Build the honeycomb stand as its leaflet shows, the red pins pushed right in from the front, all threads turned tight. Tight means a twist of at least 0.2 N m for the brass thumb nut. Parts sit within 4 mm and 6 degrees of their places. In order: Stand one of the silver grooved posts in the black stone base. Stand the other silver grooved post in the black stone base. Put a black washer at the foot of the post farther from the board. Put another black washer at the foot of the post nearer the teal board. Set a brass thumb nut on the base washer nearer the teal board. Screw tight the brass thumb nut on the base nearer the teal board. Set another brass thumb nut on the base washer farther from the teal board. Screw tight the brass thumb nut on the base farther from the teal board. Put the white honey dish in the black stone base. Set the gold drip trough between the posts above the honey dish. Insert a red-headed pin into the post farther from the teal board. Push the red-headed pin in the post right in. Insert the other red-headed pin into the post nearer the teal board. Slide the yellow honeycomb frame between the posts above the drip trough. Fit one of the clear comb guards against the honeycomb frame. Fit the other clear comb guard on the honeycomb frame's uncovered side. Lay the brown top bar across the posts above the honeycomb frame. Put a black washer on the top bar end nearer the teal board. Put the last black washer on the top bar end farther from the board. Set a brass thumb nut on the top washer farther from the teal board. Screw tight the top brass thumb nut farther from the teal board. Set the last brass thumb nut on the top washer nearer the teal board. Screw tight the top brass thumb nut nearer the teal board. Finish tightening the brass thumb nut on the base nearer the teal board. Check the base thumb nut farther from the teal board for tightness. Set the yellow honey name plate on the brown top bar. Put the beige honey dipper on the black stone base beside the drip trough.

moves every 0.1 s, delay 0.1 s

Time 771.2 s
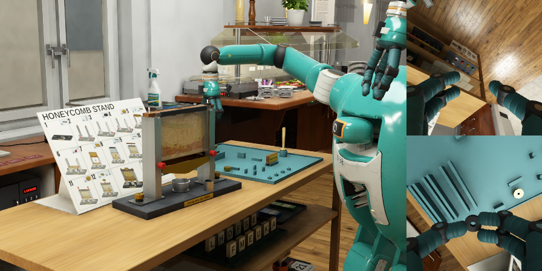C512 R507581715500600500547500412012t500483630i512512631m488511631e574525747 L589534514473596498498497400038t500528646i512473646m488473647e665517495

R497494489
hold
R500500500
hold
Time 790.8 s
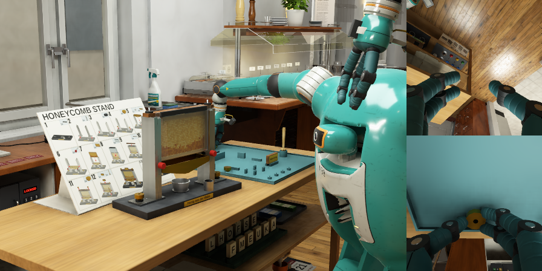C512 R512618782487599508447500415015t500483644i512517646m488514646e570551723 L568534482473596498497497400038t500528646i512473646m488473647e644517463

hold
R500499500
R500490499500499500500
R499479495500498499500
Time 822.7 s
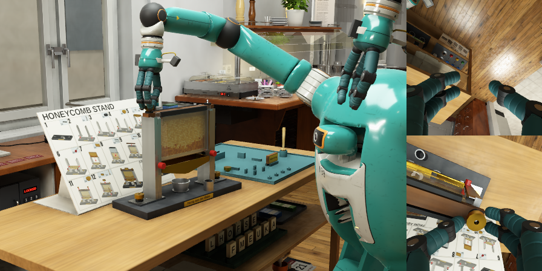C512 R465550600495599486472485405027t500478645i512522647m488522647e520505661 L568534482473596498497497400038t500528646i512473646m488473647e644518463

R499501500502456505500
R499501500502446507500t500499500
R499500500502444507500e499504502
R499500500503444508500
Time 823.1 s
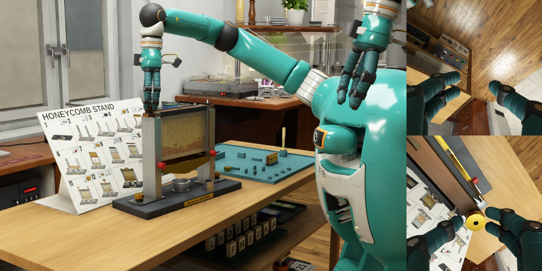C512 R465551600495599485535488407029t500477646i512522647m488522647e518507661 L568534482473596498497497400038t500528646i512473646m488473647e644518463

R500500499503444508500
R500501499503444507500
R499499499503444507500
R500500499503444507500
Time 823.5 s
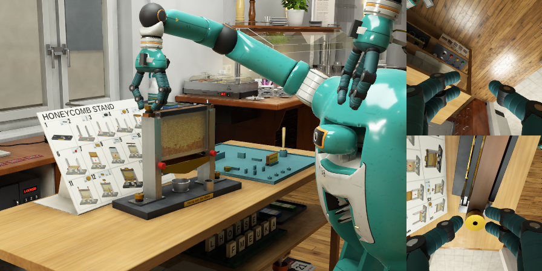C512 R465551600495599485597501475029t500476646i512522647m488522647e517510661 L568534482473596498497497400038t500528646i512473646m488473647e644517463

R500500499503444508500
R500500500502444507500e499503501
R500500500502444507500
R501500499503444508500
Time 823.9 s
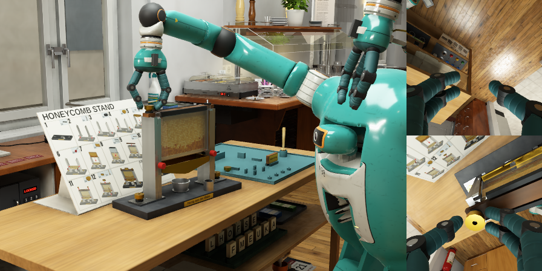C512 R465550600495599485587511547029t500476646i512522647m488522647e516511662 L568533482473596498497497400038t500528646i512473646m488473647e644517463

R501500499503444508500
R500500500503444507500
R501500500503444507500t500504500i500496500m500495499
R501500500503444507500t500505500i500495500e499502500
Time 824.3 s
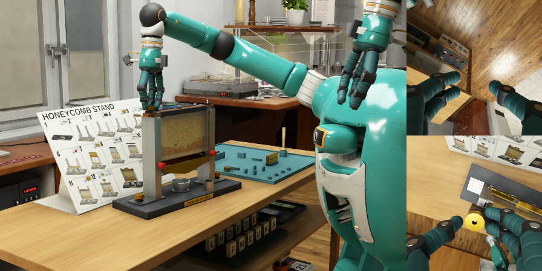C512 R465550600495599485520515597029t500476646i512522647m488522647e515514662 L568534482473596498497497400038t500528646i512473646m488473647e644517463

R501500500502448507500t500503500i500498500m500498500
R500500500501468504500t500504499i500497499m500496499
R500500500500493501500t500508497i500494498m500493498
R500500500499522497500t500513495i500491497m500490497
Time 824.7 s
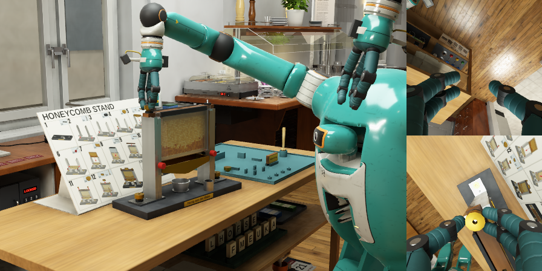C512 R465551599495599485462512592020t500481645i512518646m488518646e514515662 L568534482473596498497497400038t500528646i512473646m488473647e644517463

R499500500498544494500i500491497
R499499500498554493500m500491497
R499499500497556493500e503492499
R499499501497556493500i500493498
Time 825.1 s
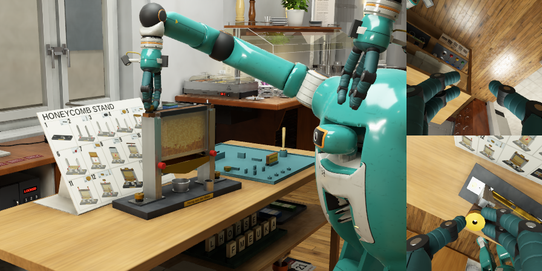C512 R465551599495599486526515596018t500481645i512517646m488516646e515514662 L568534482473596498497497400038t500528646i512473646m488473647e644517463

R500499501497556493500t500511496m500492497
R499500501497556493500m500493498
R499500501497557493500t500510496
R500500501497557492500
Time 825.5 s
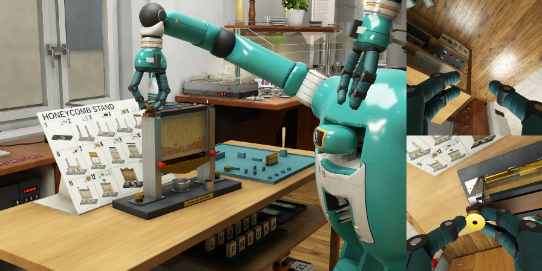C512 R465551599495599485590511543018t500481645i512517646m488516646e516512662 L568534482473596498497497400038t500528646i512473646m488473647e644517463

R500500502497556492500e504493500
R500500502497556493500i500494499
R501500501497556493500t500509497
R501500502497556492500
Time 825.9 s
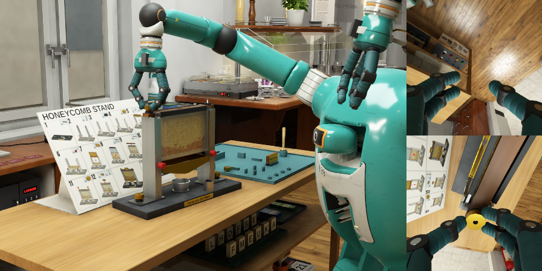C512 R465551600495599485587497450018t500482645i512517646m488517647e517509662 L568534482473596498497497400038t500528646i512473646m488473647e644517463

R501500501497556492500
R502500501498556492500t500507498m500493497e504493499
R502500501498556493500t500505499i500495498m500495498
R502500500497556493500t500501499i500498499m500498499
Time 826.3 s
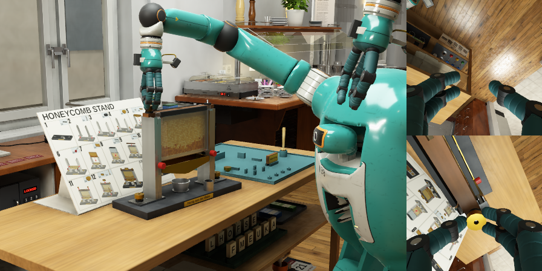C512 R465551600495599486519487403018t500482645i512518647m488517647e519506661 L568534482473596498497497400038t500528646i512473646m488473647e644517463

R502500500497552493500t500499500i500501500m500501500
R501500500498532496500t500498500i500502500m500502500
R500500500499512499500t500497500i500504500m500502500
Rt500497500m500502500
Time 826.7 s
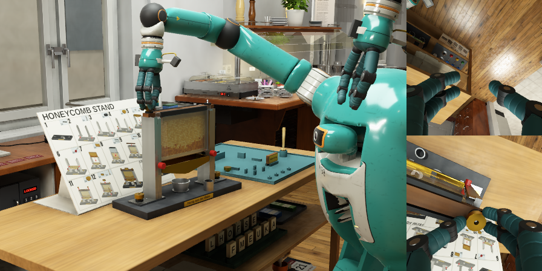C512 R465551600495599486470485406022t500481645i512519647m488520647e519505661 L568534482473596498497497400038t500528646i512473646m488473647e644517463

Rt500498500
R500500500500496500500m500502500
R499500500501477503500
R498501500502457505500t500499501e498503499
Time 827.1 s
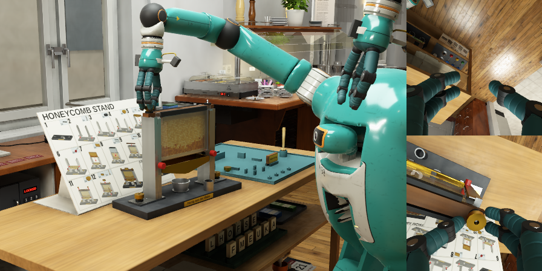C512 R465551600495599485475484404027t500478645i512522647m488522647e519505661 L568534482473596498497497400038t500528646i512473646m488473647e644517463

R498502500503449506500t500498501
R499501499503447507500
R500499499502447507500
R500499499502447507500
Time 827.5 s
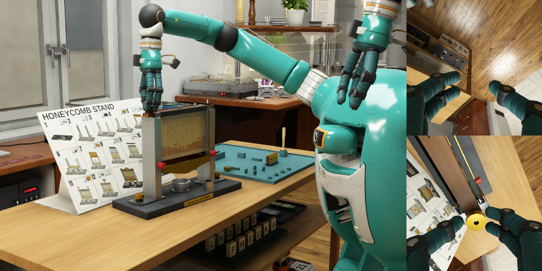C512 R464551600495599486550490414029t500477646i512522647m488523647e518507661 L568534482473596498497497400038t500528646i512473646m488473647e644518463

R500500499502447507500
R500500499503447507500
R500500499503447507500e499503500
R501500498502447507500
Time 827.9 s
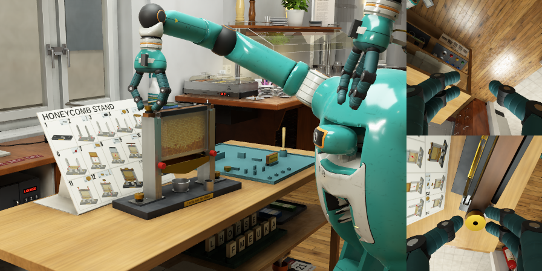C512 R464551600495599485597502477029t500477646i512522647m488523647e517510661 L568534482473596498497497400038t500528646i512473646m488473647e644518463

R501500499502448507500
R501501500503448507500
R501500500503447507500
R501500499502450506500t500505500i500495500m500494500e499502500
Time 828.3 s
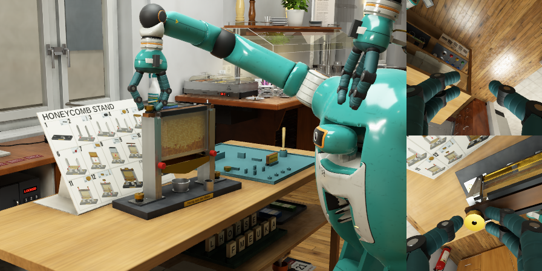C512 R465551599495599485584512553029t500477646i512522647m488523647e516512662 L568534482473596498497497400038t500528646i512473646m488473647e644517463

R500500500502469504500i500494500
Rt500505500m500494500
Rt500505500i500499500m500494500
Rt500508497i500494497m500494497
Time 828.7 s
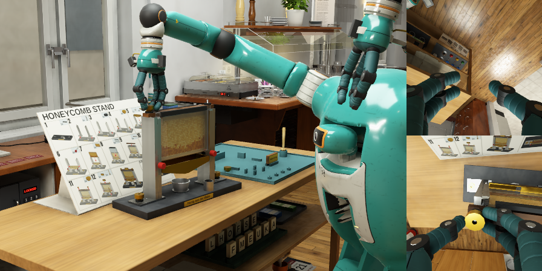C512 R465551599495599486557515581020t500481646i512519647m488517647e515512662 L568534482473596498497497400038t500528646i512473646m488473647e644517463

Rt500514494i500488495m500490495
R500500500499503500500t500515493i500486495m500489495
R500500500498522497500t500515493
R500499500498542494500t500516493i500486495m500489496
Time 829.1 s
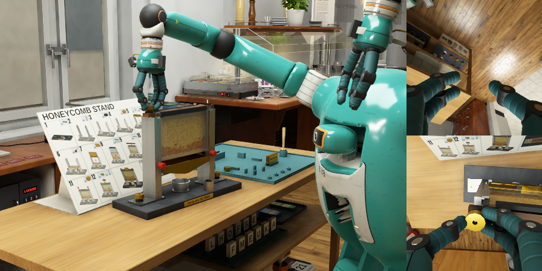C512 R465551599495599485562515577016t500483645i512518646m488515646e515513662 L568534482473596498497497400038t500528646i512473646m488473647e644517463

R500499500498551493500t500517492m500488495
R500499501497553493500i500486495
R500499501497553494500
R500499501498553493500e505491499
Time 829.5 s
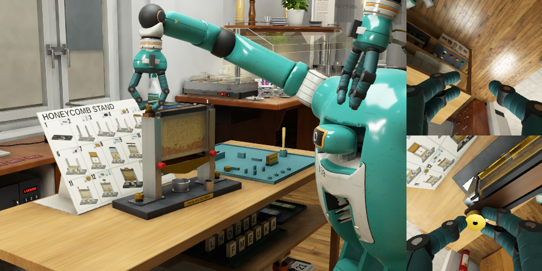C512 R464551599495599485600506501016t500483645i512517646m488515646e516511662 L568534482473596498497497400038t500528646i512473646m488473647e644517463

R500499501498553493500i500485495
R500499501497553493500t500519491i500483493m500485494
R501499501497553493500t500518492m500486494
R501499501497553493500t500516493i500484494m500487495
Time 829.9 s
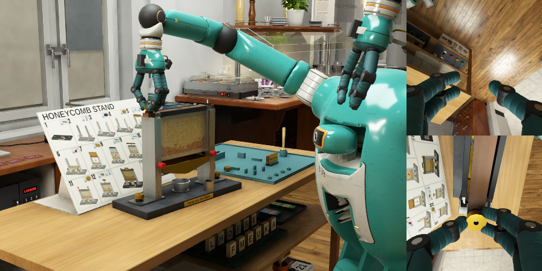C512 R464551600495599485577495436015t500484644i512518646m488515646e517509661 L568534482473596498497497400038t500528646i512473646m488473647e644517463

R501499501497553493500t500517493i500483494m500485494
R501499501497553493500t500515494i500484494m500486494
R501499500497553493500
R501499500497550493500t500516494i500483493m500485494e504493499
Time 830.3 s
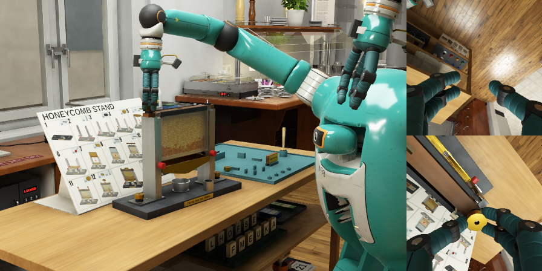C512 R465551600495599486497486401015t500484644i512518647m488516647e519506661 L568534482473596498497497400038t500528646i512473646m488473647e644517463

R501499500498531496500t500518492i500481492m500483493
R500499500499511499500t500520491i500479491m500481492
Rt500521490i500479490m500480491
hold
